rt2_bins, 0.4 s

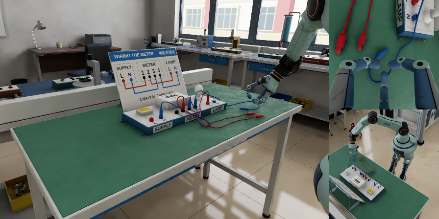R 436 -420 50, 50 28 -82, 74 -64 23, 22, tips 0 -19 133, 17 10 133, -17 10 133. Base. Camera 27 742 423, 61 -71 -35, -76 -65 2

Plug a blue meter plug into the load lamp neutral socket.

0 127 129 128 161 156 64 215 128 128 128 128 128 128 128 128 128 128 128 128
